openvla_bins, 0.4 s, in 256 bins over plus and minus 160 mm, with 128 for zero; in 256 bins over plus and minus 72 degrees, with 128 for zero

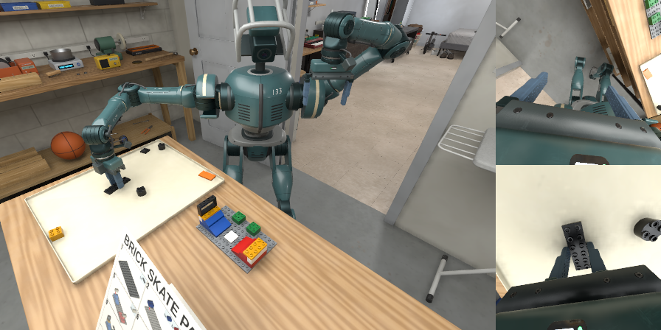R -493 69 923, 1 80 60, 88 28 -38, 32. L 242 -203 775, 0 80 60, -100 1 0, 110. Base. Camera 626, 0 -80 -60

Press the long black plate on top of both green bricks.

128 126 126 128 128 128 0 128 128 128 128 128 128 255 128 128 128
